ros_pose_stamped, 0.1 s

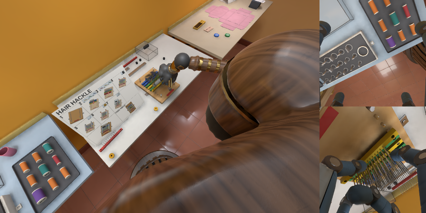R 575 -376 94, 49 13 -86, 83 22 51, 0, tips 0 -30 178, 59 0 181, 0 -26 114, -59 0 181. L 413 621 336, 0 0 -100, 50 -87 0, 195, tips 0 110 179, 110 0 179, 0 -110 179, -110 0 179. Base. Camera 87 -36 766, 40 -27 -88, -56 -83 0
right_pose: {position: {x: 0.5755, y: -0.3755, z: 0.0935}, orientation: {x: 0.588, y: 0.765, z: 0.207, w: 0.161}}
right_gripper: {position: 0.0000}
right_thumb: {thumb_x: 0.0000, thumb_y: -0.0296, thumb_z: 0.1784}
right_index: {index_x: 0.0585, index_y: -0.0001, index_z: 0.1812}
right_middle: {middle_x: 0.0000, middle_y: -0.0259, middle_z: 0.1135}
right_ring: {ring_x: -0.0588, ring_y: -0.0003, ring_z: 0.1811}
left_pose: {position: {x: 0.4134, y: 0.6208, z: 0.3360}, orientation: {x: 0.966, y: 0.258, z: 0.000, w: 0.001}}
left_gripper: {position: 0.1954}
left_thumb: {thumb_x: 0.0000, thumb_y: 0.1097, thumb_z: 0.1788}
left_index: {index_x: 0.1098, index_y: 0.0000, index_z: 0.1788}
left_middle: {middle_x: 0.0000, middle_y: -0.1098, middle_z: 0.1788}
left_ring: {ring_x: -0.1098, ring_y: 0.0000, ring_z: 0.1788}
base: {forward: 0.0000, left: 0.0000, turn_left: 0.000}

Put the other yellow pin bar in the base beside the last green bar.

right_pose: {position: {x: 0.5751, y: -0.3753, z: 0.0850}, orientation: {x: 0.588, y: 0.765, z: 0.208, w: 0.161}}
right_thumb: {thumb_x: 0.0000, thumb_y: -0.0298, thumb_z: 0.1785}
right_index: {index_x: 0.0476, index_y: -0.0002, index_z: 0.1797}
right_middle: {middle_x: 0.0000, middle_y: -0.0260, middle_z: 0.1133}
right_ring: {ring_x: -0.0472, ring_y: -0.0001, ring_z: 0.1793}
left_pose: {position: {x: 0.4133, y: 0.6207, z: 0.3360}, orientation: {x: 0.966, y: 0.258, z: 0.000, w: 0.002}}
base: {forward: 0.0000, left: -0.0002, turn_left: 0.000}
